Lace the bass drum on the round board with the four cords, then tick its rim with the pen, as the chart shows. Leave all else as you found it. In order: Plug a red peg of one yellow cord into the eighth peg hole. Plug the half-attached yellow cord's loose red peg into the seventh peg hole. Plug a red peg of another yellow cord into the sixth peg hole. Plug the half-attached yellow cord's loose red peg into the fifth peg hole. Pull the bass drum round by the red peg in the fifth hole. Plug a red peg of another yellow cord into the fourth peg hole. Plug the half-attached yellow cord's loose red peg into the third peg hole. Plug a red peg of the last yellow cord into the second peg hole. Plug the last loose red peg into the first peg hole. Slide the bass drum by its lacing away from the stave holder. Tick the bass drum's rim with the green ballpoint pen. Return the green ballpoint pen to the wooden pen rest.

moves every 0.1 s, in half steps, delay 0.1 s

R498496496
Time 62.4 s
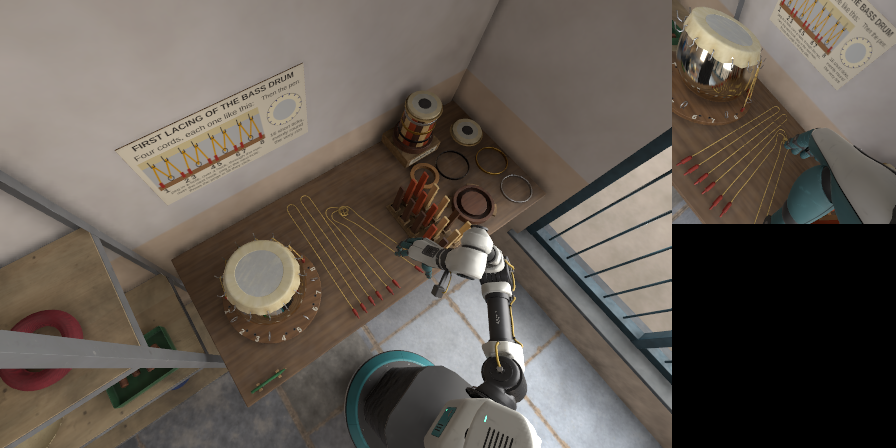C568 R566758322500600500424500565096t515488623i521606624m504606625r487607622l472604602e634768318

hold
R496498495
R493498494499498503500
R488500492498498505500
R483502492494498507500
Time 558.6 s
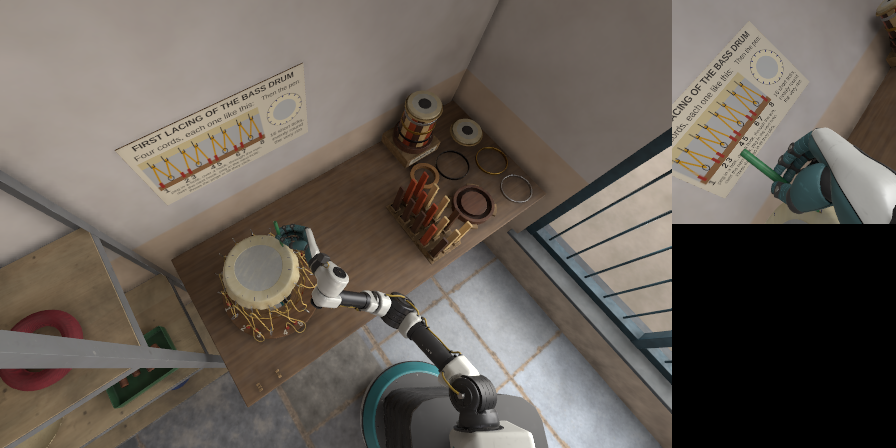C568 R462752344404512525526512596005t515537625i522557625m504556625r487555622l472555609e558799291

R496476500
R476480521
R455494537
R461508530
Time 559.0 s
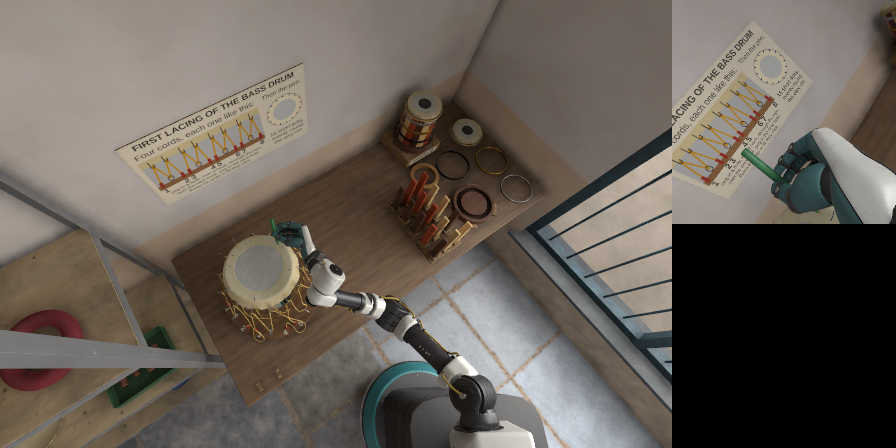C568 R457749347404512525526512596005t515537625i522557625m504556625r487554622l472555609e550796287

R485512511
R503508501
hold
R506498504
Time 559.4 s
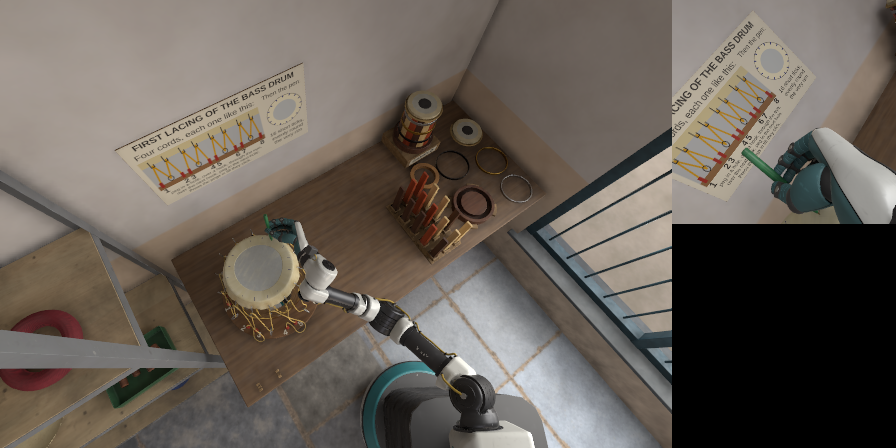C568 R455752349404512525526512596005t515537625i522557625m504556625r487554622l472555609e549796286

R508498509
R510498513
R509494511
R507484506
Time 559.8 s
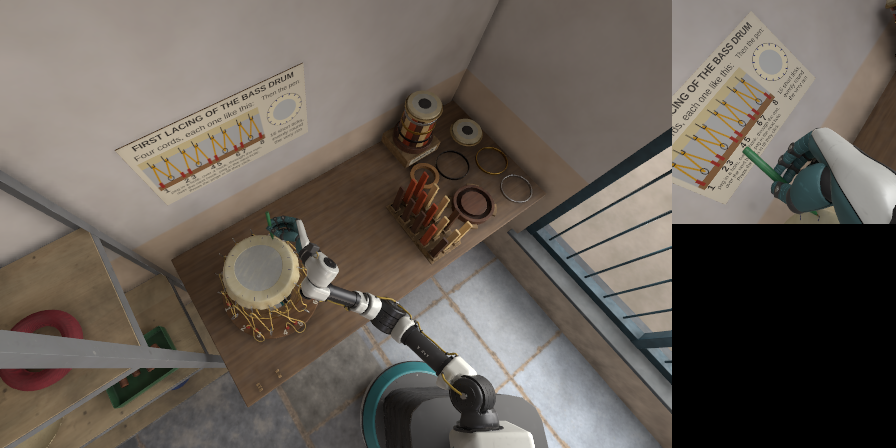C568 R456752352404512525526512596005t516537625i522557625m504556625r487553621l472555609e551795288

R505474502
R504476498
Rt499521492i498486494r501498499
hold
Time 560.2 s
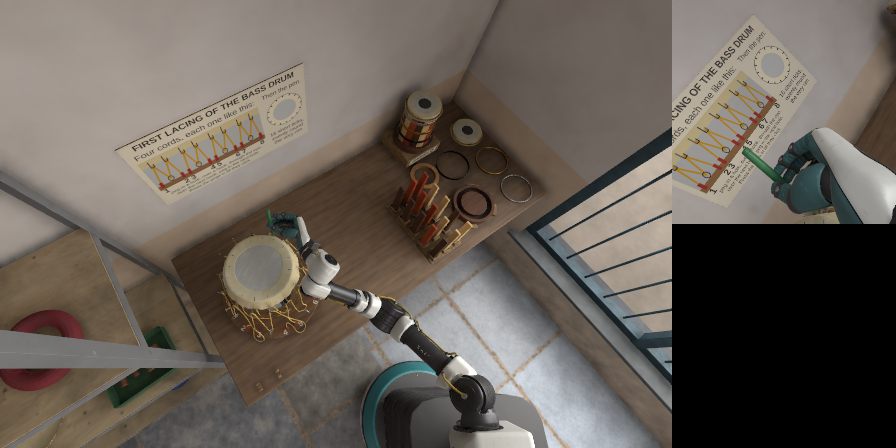C568 R456749352404512525526512596005t515537625i521557625m504556625r488554621l472555609e549794288

hold
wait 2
R502494495
hold
hold
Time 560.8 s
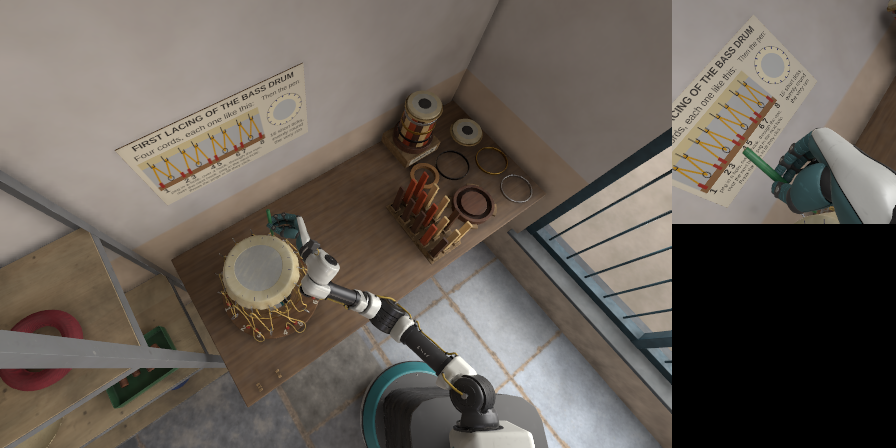C568 R456749352404512525526512596005t515537625i520557625m504557625r488553621l472555609e549794288

Rt500521492m501495498r500499500
hold
hold
R488496497
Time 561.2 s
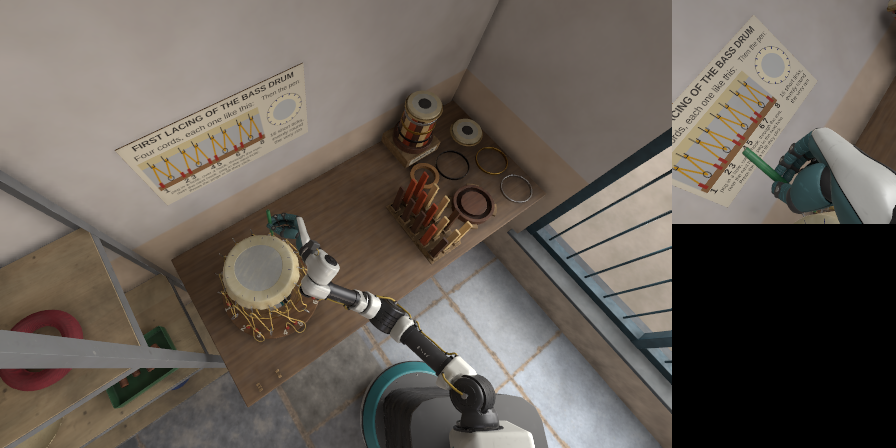C568 R456749352404512525526512596005t515537625i520557625m505557625r488554622l472555609e549794288

R473496499
R455498496500498500500
R445500493
R441502489
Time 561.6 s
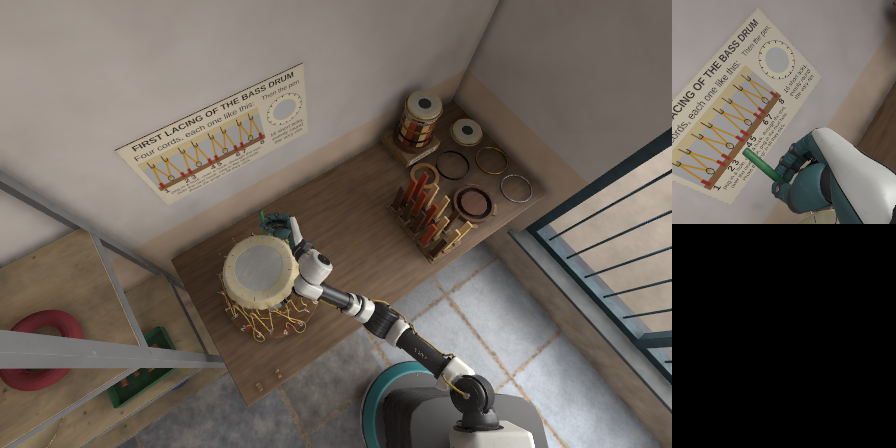C568 R447749352404512524525512596005t515537625i520557625m505557625r488554622l472555609e541790281

R447502484
R461500484
R476500489
R491498493t501521492i500487495m500494497r500498499
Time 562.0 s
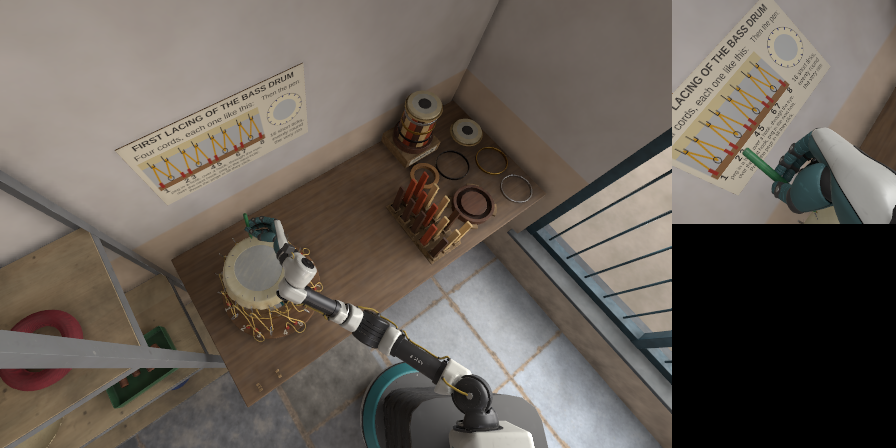C568 R438750349404512524525512596005t515537625i520557625m505557625r488554622l472555609e534785275

hold
hold
hold
R503498497
R505502496
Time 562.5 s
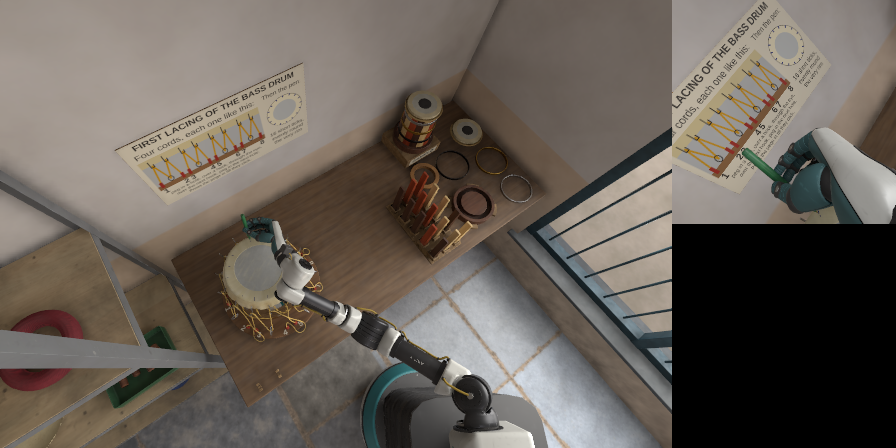C568 R438750349404512524525512596005t515537625i522557625m505557625r488554622l472555609e533785275

R505502496
R506500498
R504500498
hold
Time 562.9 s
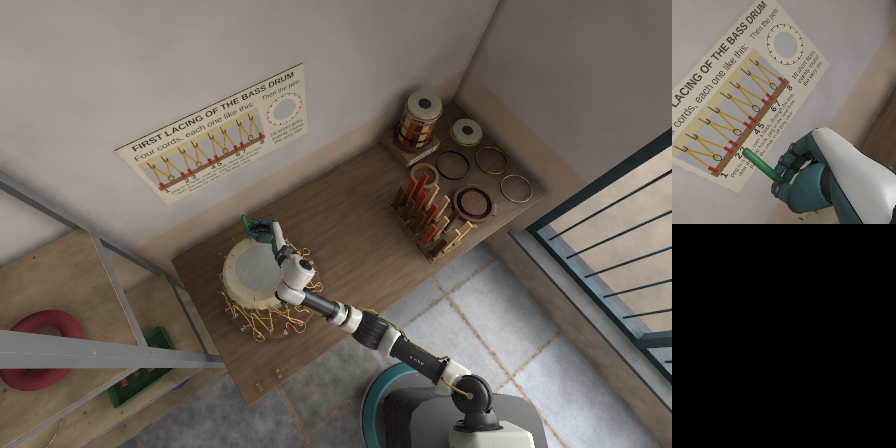C568 R438751349404512524525512596005t515537625i522557625m505557625r488554622l472555609e534786275

R503496497
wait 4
Rt502521492i498486494r500499500
hold
R502496499
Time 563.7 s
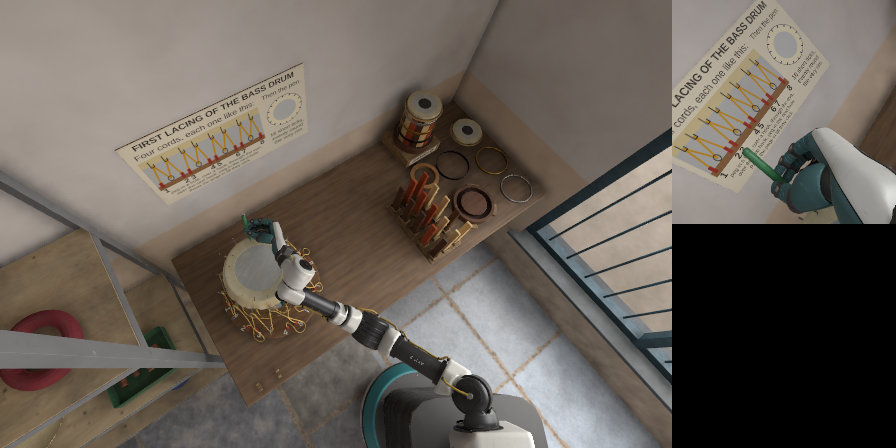C568 R438751349404512524525512596005t516537625i520557625m505557625r487554622l472555609e534786275

R501496502498502501500
R500496504
R500496504
R501496506
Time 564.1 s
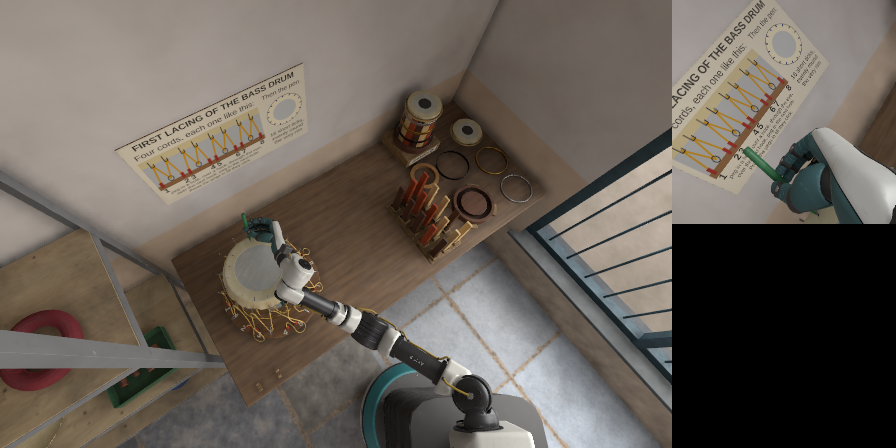C568 R437752350404512525526513596005t516537625i520557625m504556625r488553622l472555609e533785275

R501494508
R502486506
R506474498
R521474478
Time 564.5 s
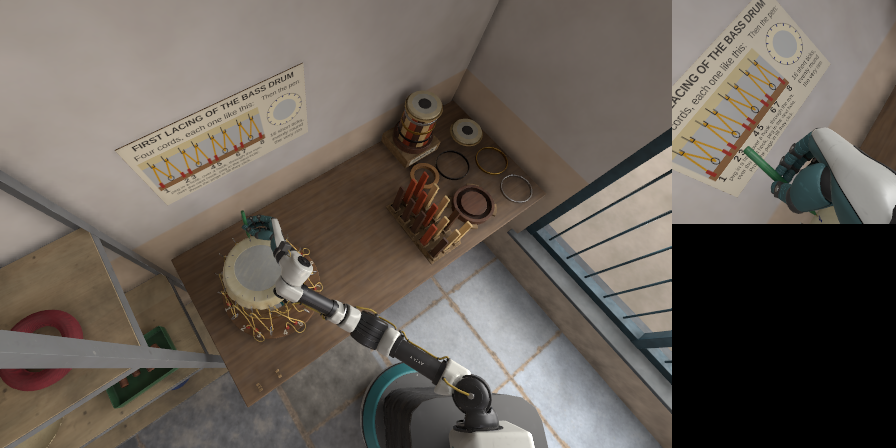C568 R437750352404512525526513596005t516537625i519557625m504556625r488553622l472555609e533782275

R542484451
R559494431
R568494420
R573494416t500521492i500487495
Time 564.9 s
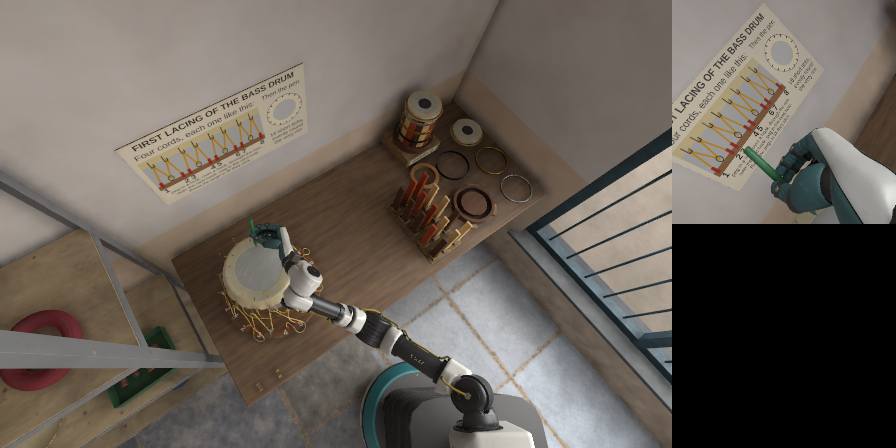C568 R447748340404512525527513596005t516537625i519557625m504556625r488553622l472555609e539794277

R574494414
R571494417
R564496422
R560500433
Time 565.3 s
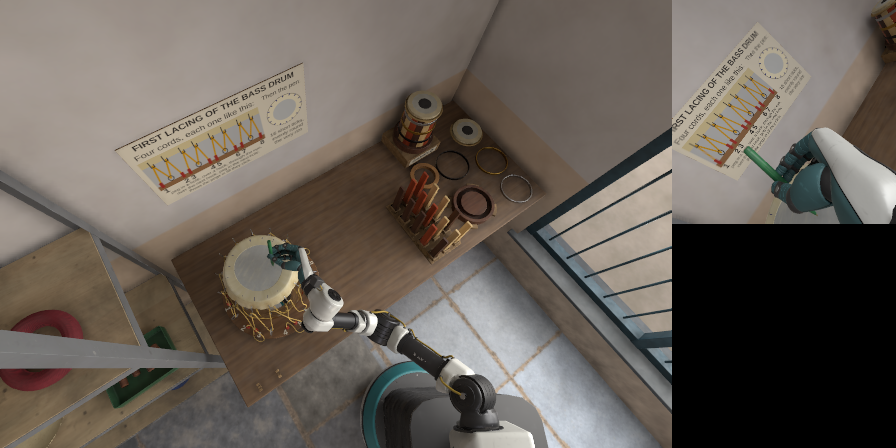C568 R462748323404511525527513596005t515537625i519557625m504556625r488553622l472555609e548804279

R559508444
R547508462
R526504480
hold
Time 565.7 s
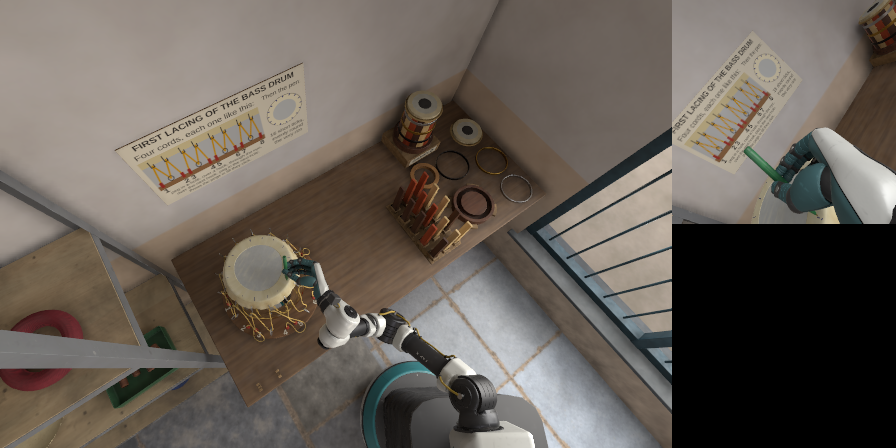C568 R471750316404511525526513596005t515537625i519557625m504556625r488553622l472555609e553808281

hold
hold
hold
R499498498502498499500
R497500499
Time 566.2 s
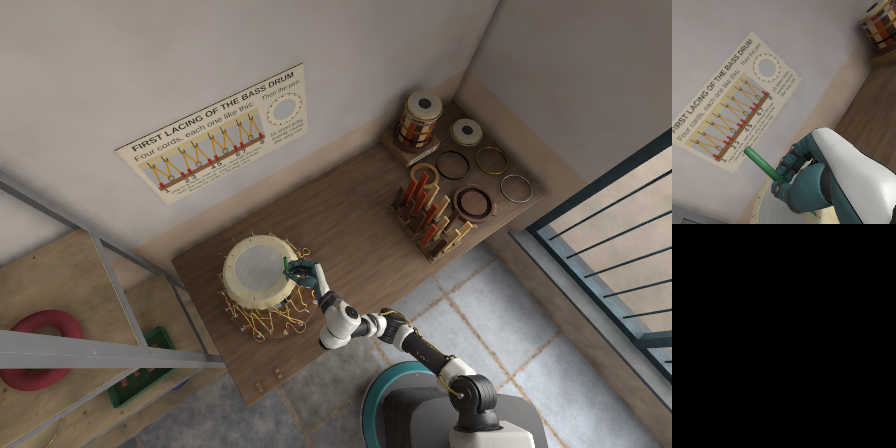C568 R470750316404512525526513596005t515537625i519557625m504556625r488553622l472555609e554808281

R496502500
R497502499
R499502498
R501500497
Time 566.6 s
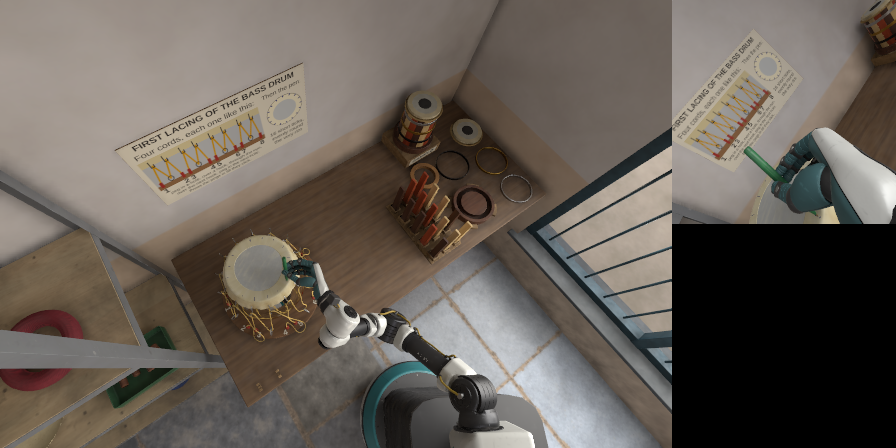C568 R469751316404512524526512596005t515537625i519557625m504556625r488553622l472555609e554809281

R503498497
R503500497
hold
R501496497
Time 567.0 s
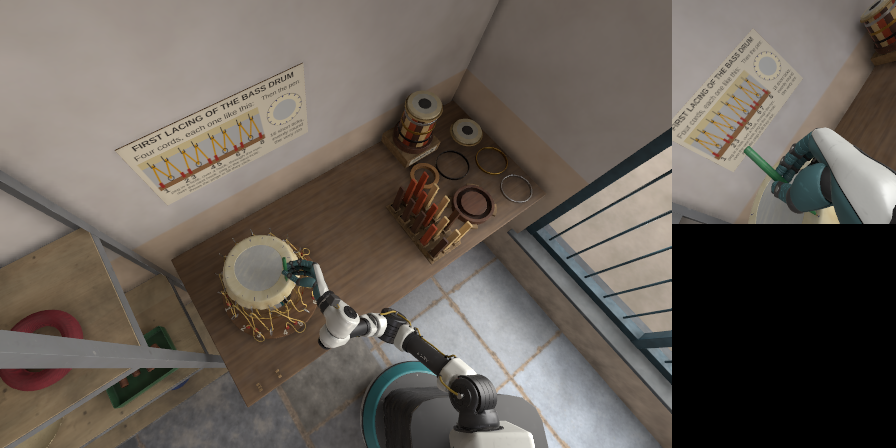C568 R469752316404512524525512596005t515537625i519557625m504556625r488553622l472555609e555809281

hold
hold
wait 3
R504496498
R506496498
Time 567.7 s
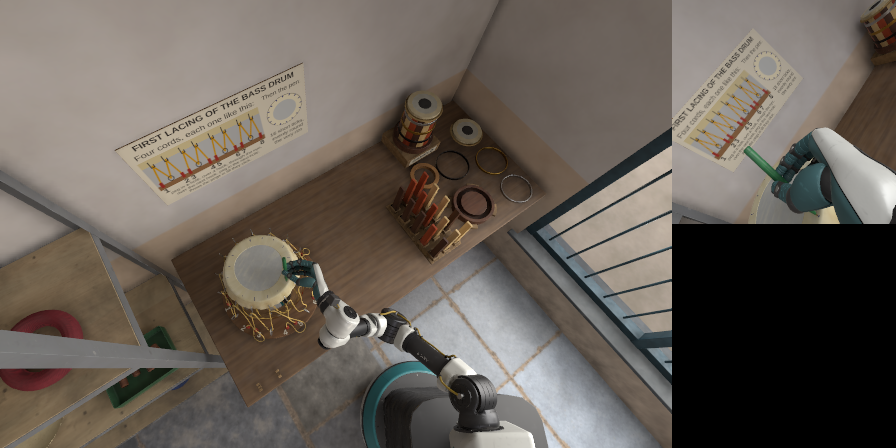C568 R469752316404512524525512596005t515537625i519557625m504556625r488553622l472555609e554809281

R504496498m500494497r500500501
R497496499
R494496501
R494494501
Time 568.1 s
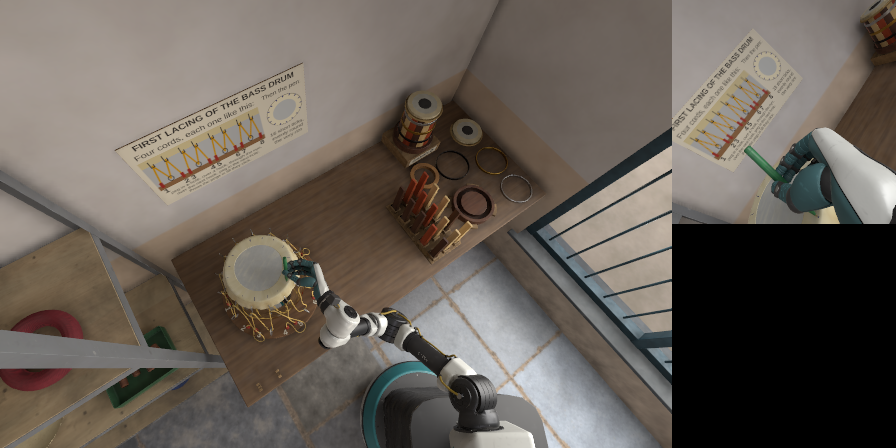C568 R469752316404512524525512596005t515537625i519557625m504556625r487554623l472555609e554809281

R496484502
R500470500
R505452496
R508440494
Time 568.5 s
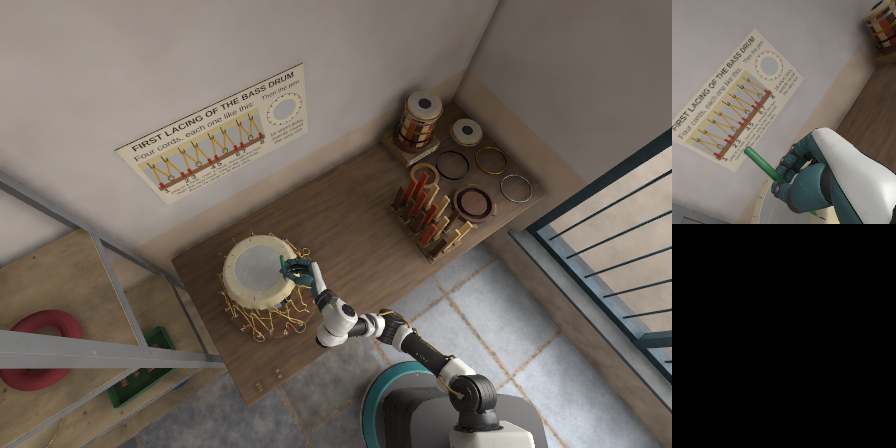C568 R468748317404512524525512596005t515537625i519557625m504556625r487554623l472555609e550806279

R507454495
R505478496
hold
hold
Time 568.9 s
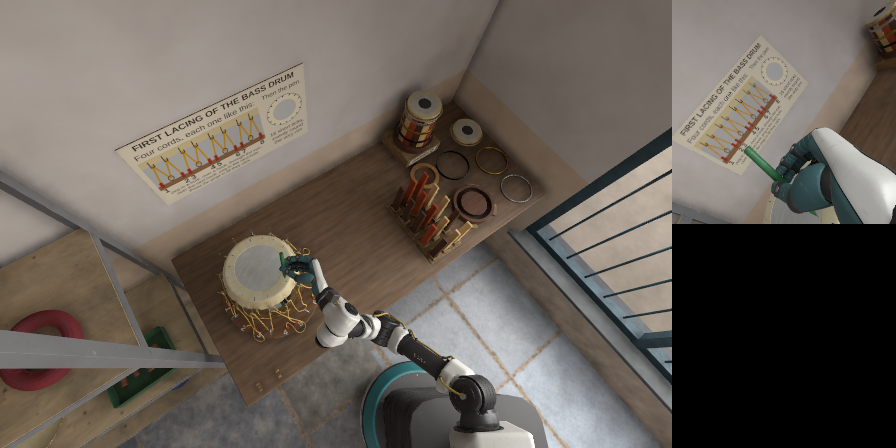C568 R469742316404512524525512596005t515537625i519557625m504556625r487554623l472555609e546803278

R509486485
R517478469504498498500
R522474445509496492500
R521482428514492483500
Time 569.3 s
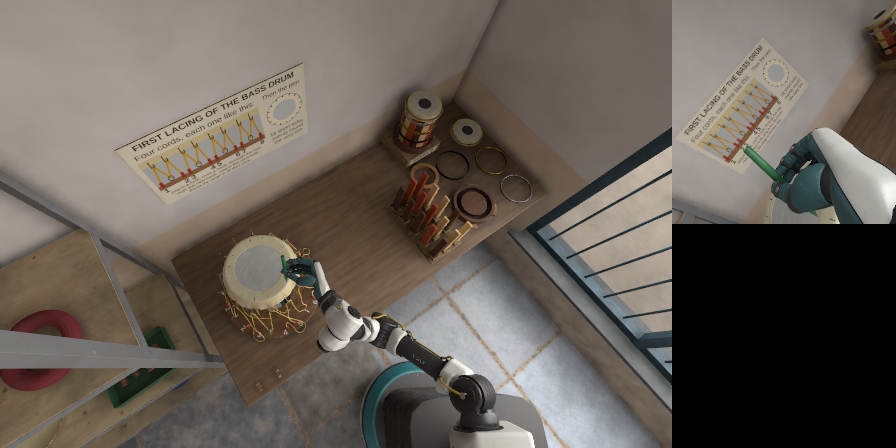C568 R471739311404514523525509597005t515537625i519557625m504556625r487554623l472555609e543804274

R513502418518488475500
R504522420518486471500
R495546424514486468500t499520492i501486495r500500499
R488560427511486465500
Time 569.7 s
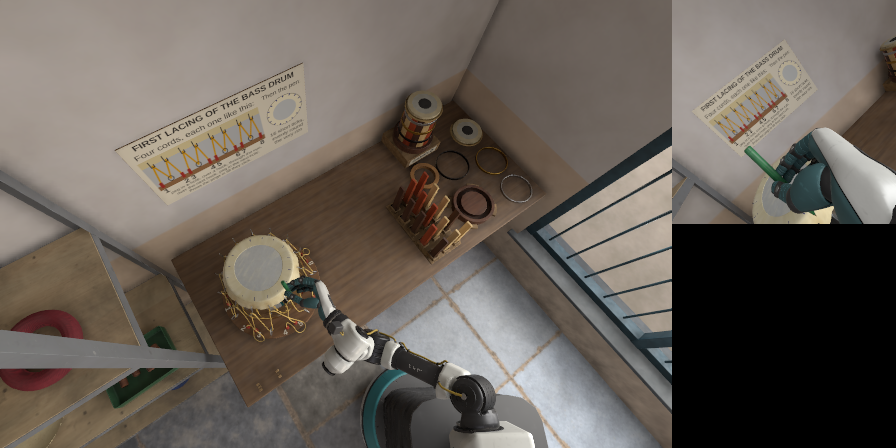C568 R472744295406530517516494599005t515537625i519557625m504556625r487554623l472555609e537808260

R484568433509484466500
R483570435509484466500i500488495r500497499
R481572441509484466500
R479570442509484466500
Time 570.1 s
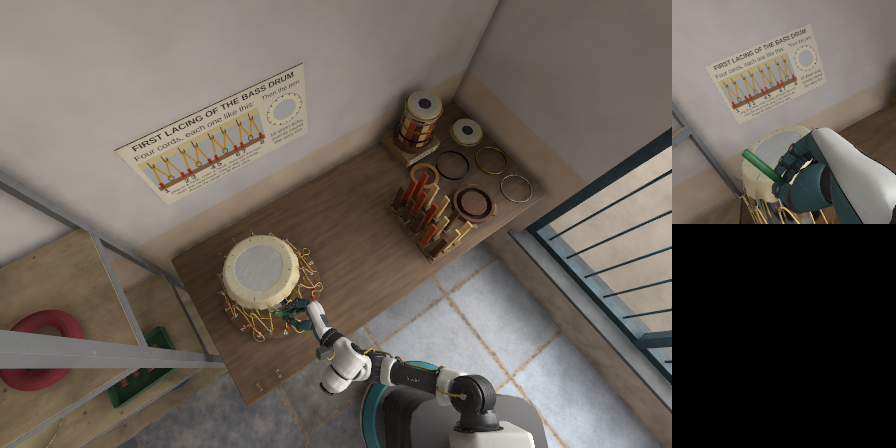C568 R469760282415552510503485599005t514537625i521557625m504557625r487554622l472555609e537814245

R477568442509482466500
R475568443509482466500
R474568446509482466500t501521492r501499500
R472568447509484466500
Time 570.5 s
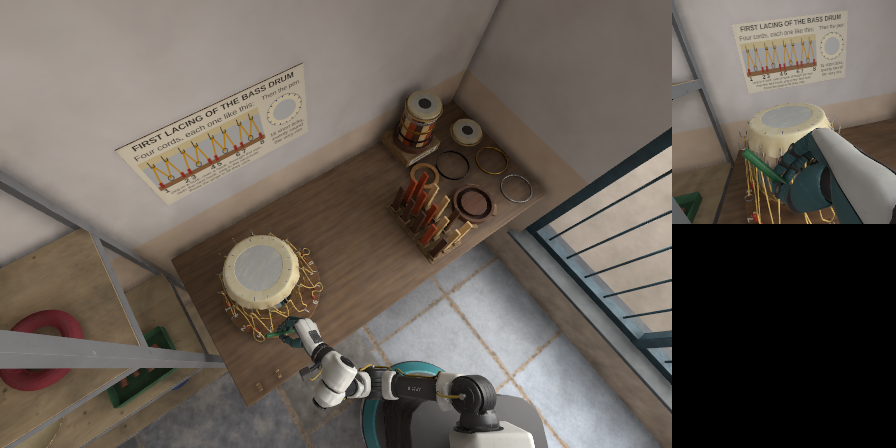C568 R464775270429570505486480597005t515537625i522557625m504557625r487554622l472555609e538817233

R471568447509484466500
R470570450507482466500
R469570453507482466500
R468566457505482467500
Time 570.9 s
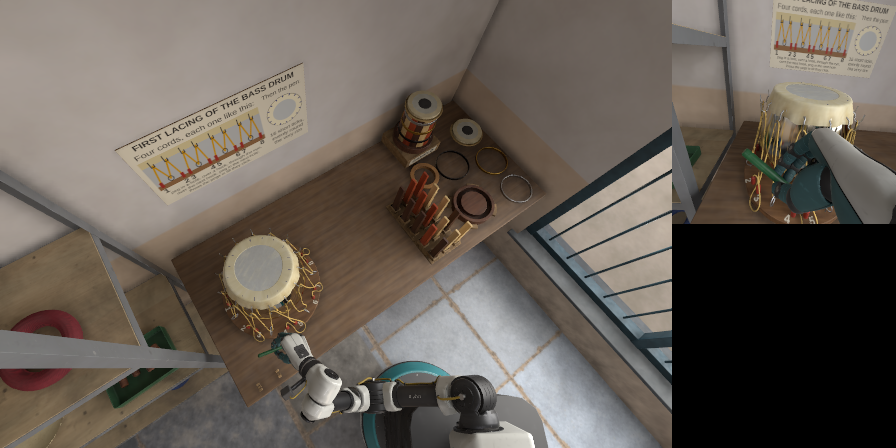C568 R458791260448585502469479593005t515537625i522557625m504557625r488554623l472555609e539818224

R467562460505482467500
R467560464505480467500
R466560467505480465500
R466558467505482465500
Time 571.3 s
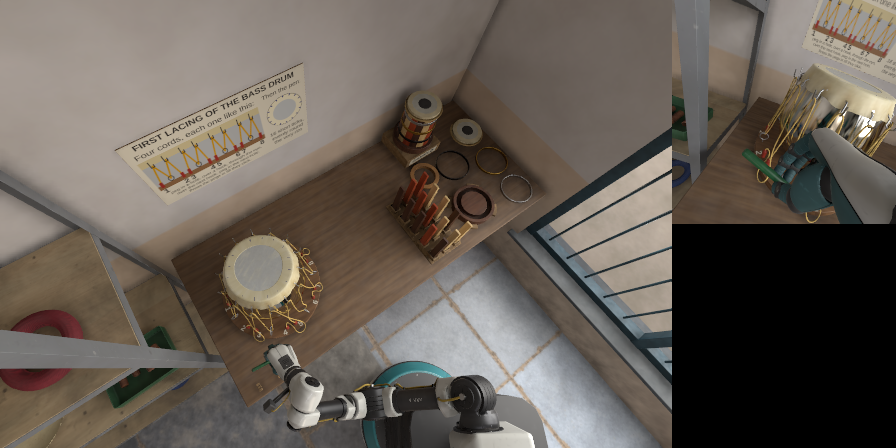C568 R452805253470595500453486587005t515537625i522557625m504557625r488554623l472555609e537816220

R466556462505482467500
R469558453505482467500t502521492r500498499
R472560447506482469500
R477564442507484471500
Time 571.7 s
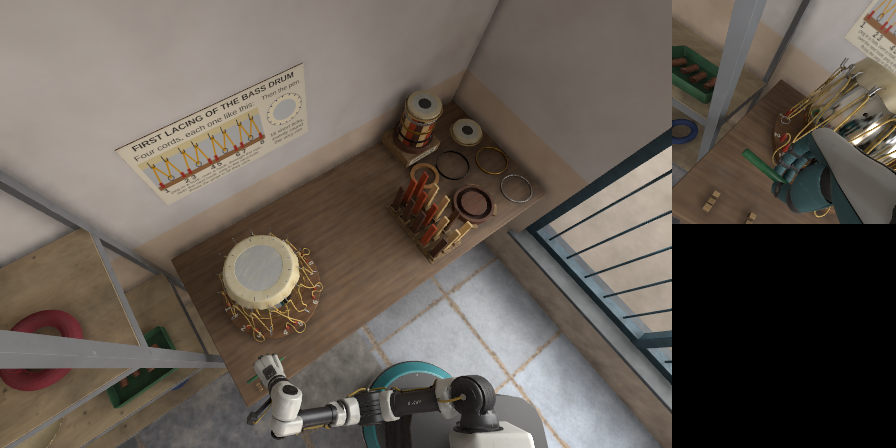C568 R446818244494600501440495580005t515537625i522557625m504557625r488554622l472555609e533810216

R487568455506488478500
R494570472503492488500
R499568487
R500560496
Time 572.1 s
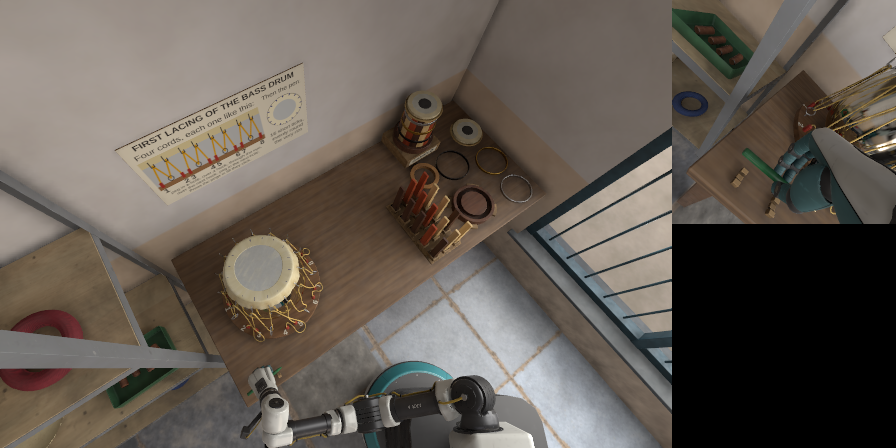C568 R444833237505600504435500576005t515537625i522557625m504557625r488554622l472555609e534811213

R502544499
R502530499500500500500
R502512499
R502502499
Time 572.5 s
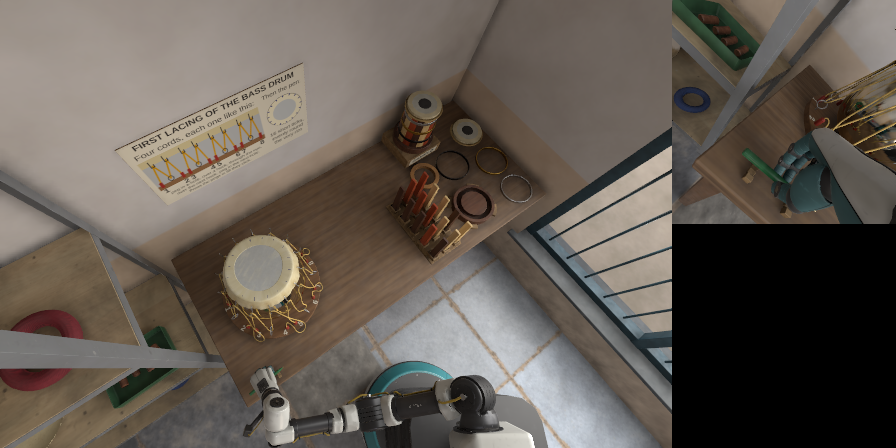C568 R444840237505600504435500576005t515537625i522557625m504557625r488554622l472555609e536813214

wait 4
R502496499
hold
hold
R502500499502502499500
R502504499505506496500
R503506497504508494500
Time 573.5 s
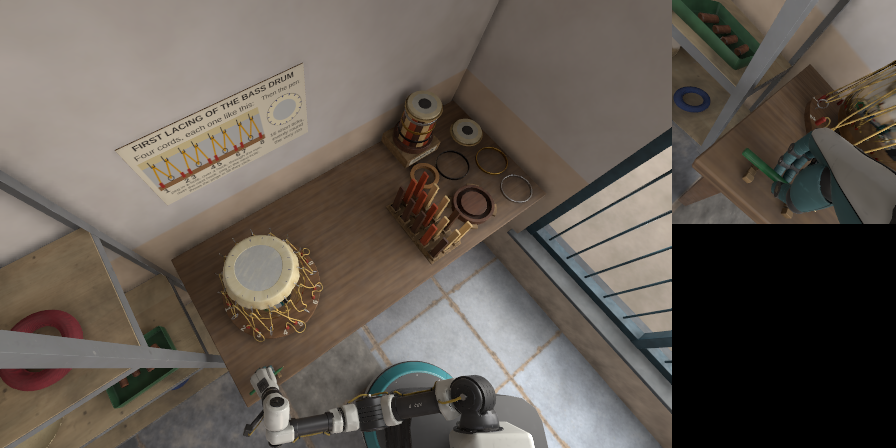C568 R444841238506600505435500576005t515537625i522557625m504557625r488554622l472555609e535812214

R503508497504510494500
R503508497507510495500
R503508497507508495500
R503506497503506497500t503521492
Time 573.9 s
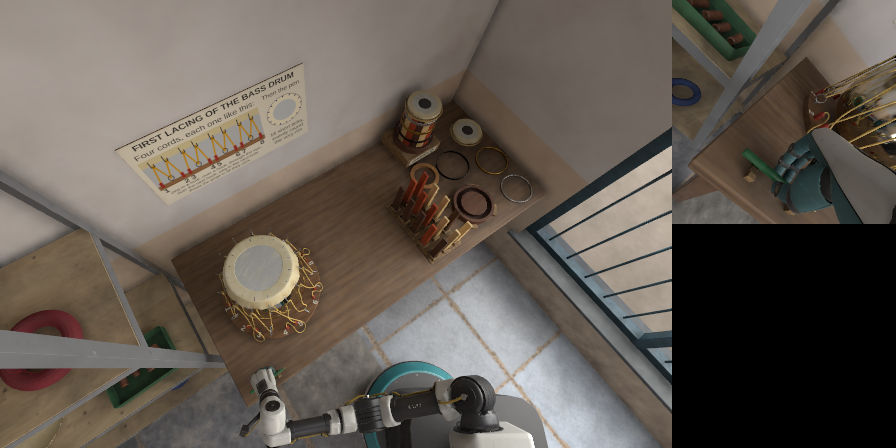C568 R445843237510599508441500581005t515537625i522557625m504557625r488554622l472555609e534810213

R504504498
R502502499
R502502499
R502502499
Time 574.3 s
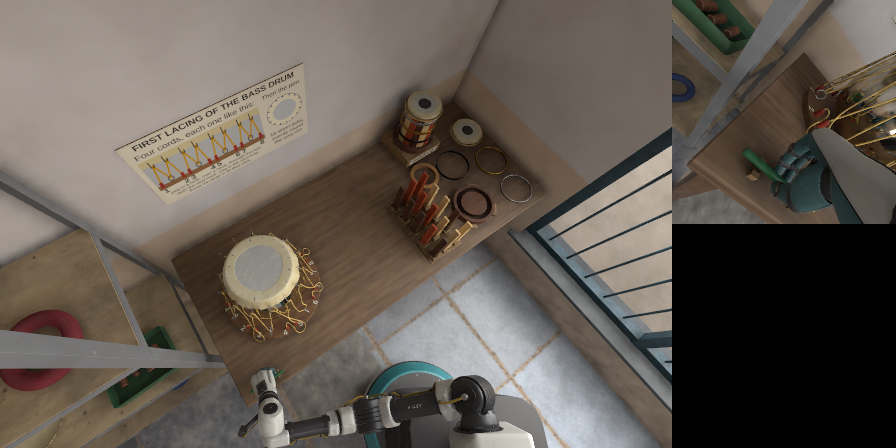C568 R445845237512599508442500582005t516537625i522557625m504557625r488553622l472555609e533809213

R504502498
R502502499
R502502499
R502502499
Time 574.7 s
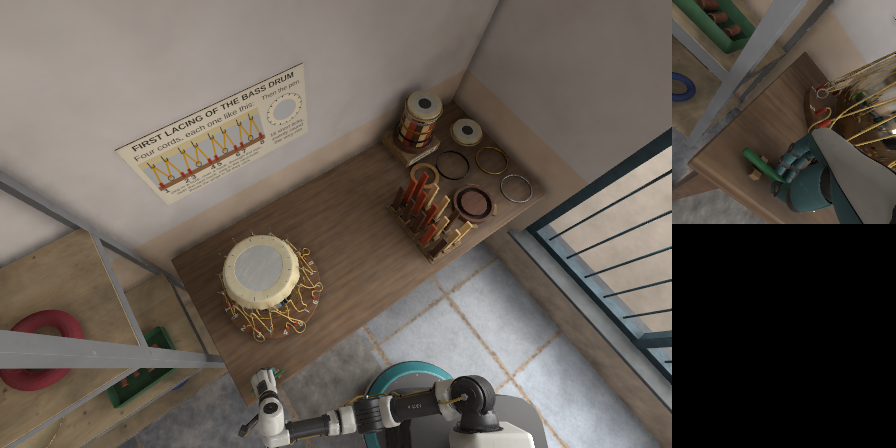C568 R445846238512599508442500582005t516537625i522557625m504557625r488553622l472555609e533810213

R502502499
R501502497
R502496499
hold
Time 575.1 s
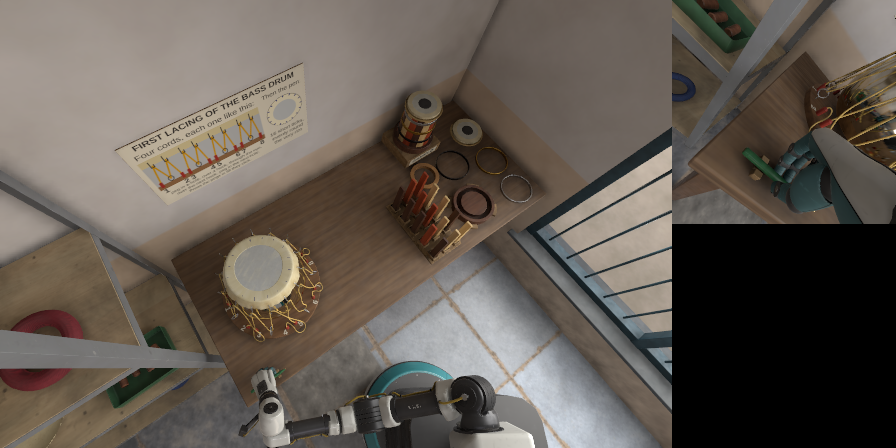C568 R445847238512599508442500582005t516537625i522557625m504557625r488553622l472555609e533809213

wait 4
Rt501517494i499490496m500495498
Rt500507498i499496499m500498499
Rt500499500i500501500m500501500r500501500l500501500
Rt500497500i500503500m500503500r500503500l500503500
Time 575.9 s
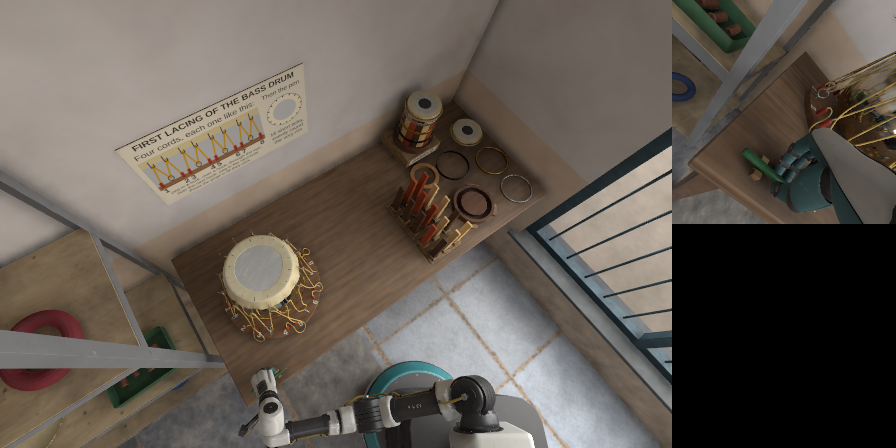C568 R445847238512599508442500582006t516536625i521557625m504557625r488553622l472555609e533810213

Rt500495500i501505500m500505500r500505500l500506500
Rt500487499i500513500m500512500r500516500l500515500
Rt499490499i500510500m500510500r500514500l500512500
Ri499506500r500510500l500510500
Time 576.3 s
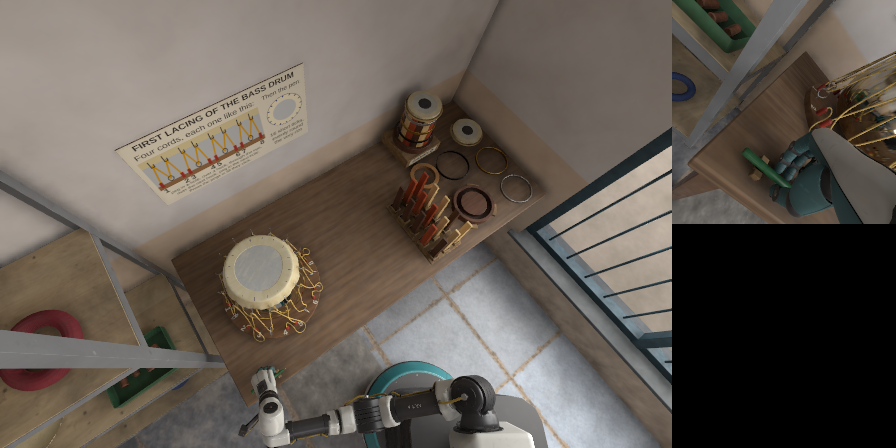C568 R445847238512599508442500582023t516528625i522566625m504565625r488564622l472565610e533810213

Rt499499500
hold
hold
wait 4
R503492497
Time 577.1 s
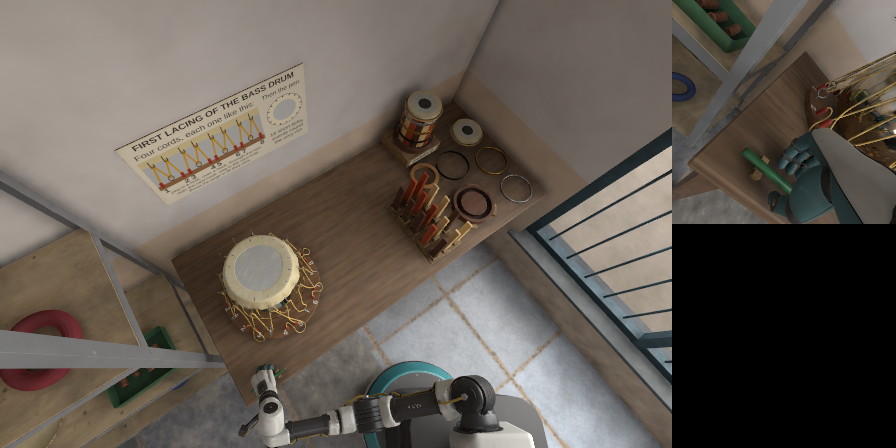C568 R445847238512599508442500582030t515525624i521569625m504569625r488570622l472571609e533810213

R503486497
R501478497
R502470499
R502456499
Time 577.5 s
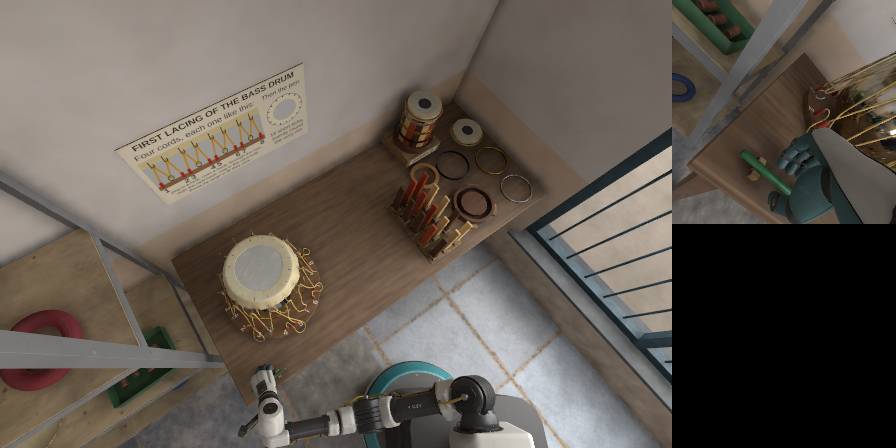C568 R445843237511599508442500582030t515525624i521569625m504569625r488570622l472571609e533809213

R504442498
R507432497
R516428497
R539426500
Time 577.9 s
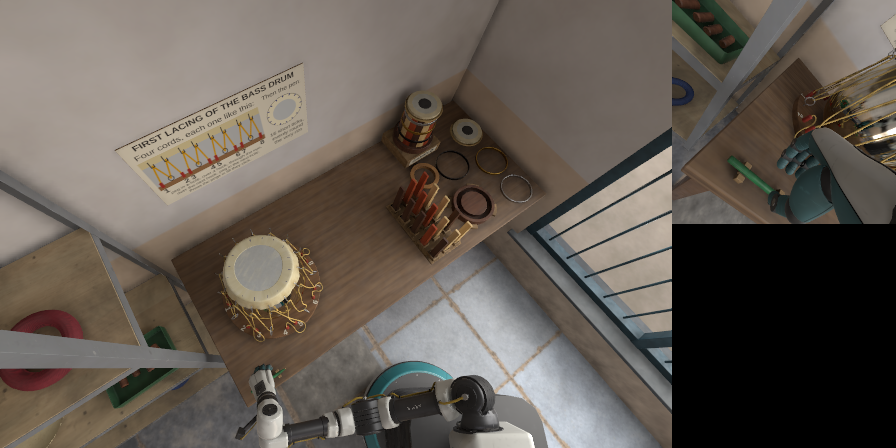C568 R446831237511599508442500582030t515525624i521569625m504569625r488570622l472571609e532807212

R564428501
R583430501
R590430500
R578442499
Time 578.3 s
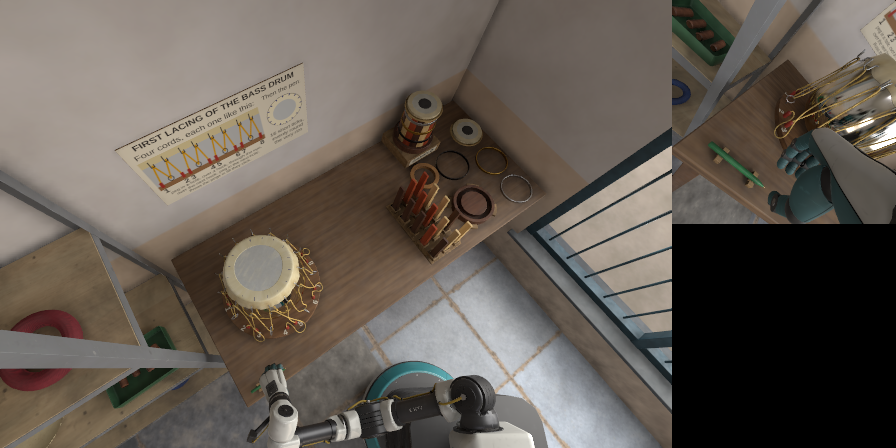C568 R461817238511599508442500582030t515525624i521569625m504569625r488570622l472571609e537812209

R558456499
R532476499
R513488499501500497500
hold
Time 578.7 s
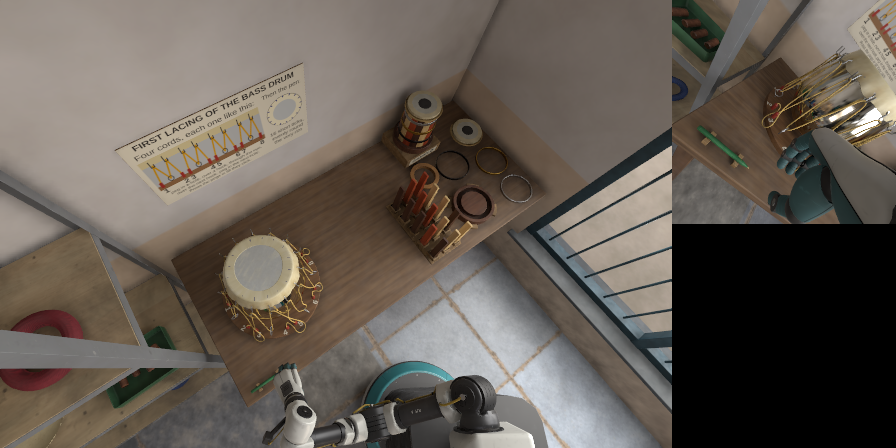C568 R468812238511599508442500582030t515525624i521569625m504569625r488570622l472571609e538813207

hold
hold
hold
hold
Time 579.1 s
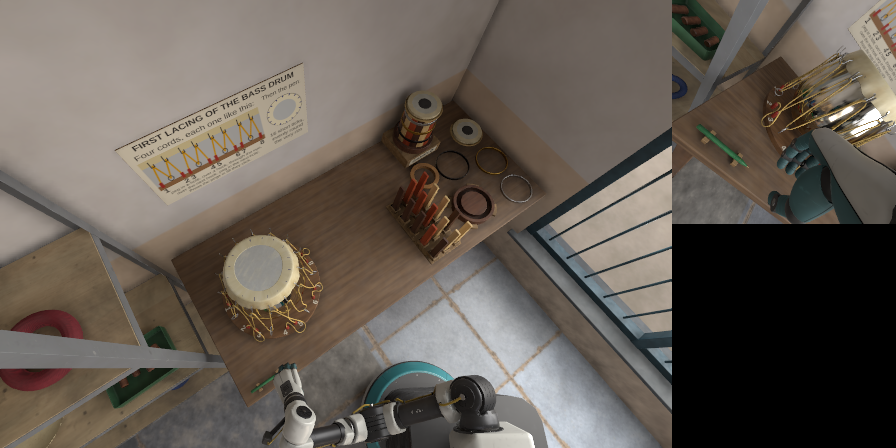C568 R468812238512599508442500582030t515525624i521569625m504569625r488570622l472571609e538813207

hold
hold
hold
hold
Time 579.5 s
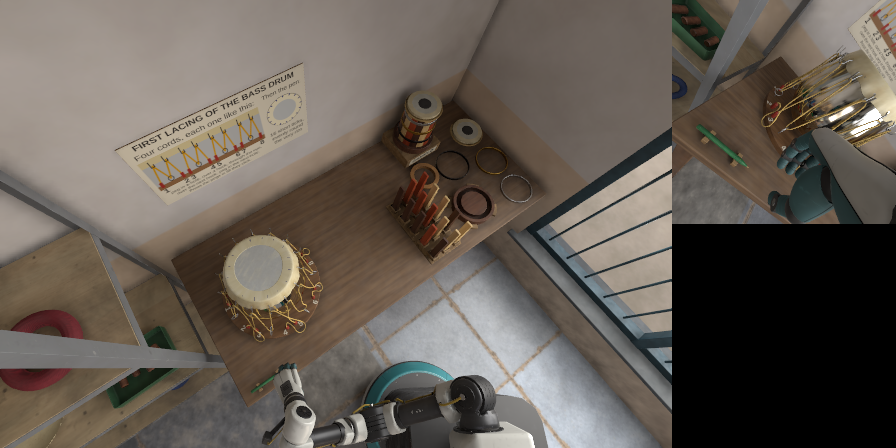C568 R468812238512599508442500582030t515525624i521569625m504569625r488570622l472571609e538813207

done
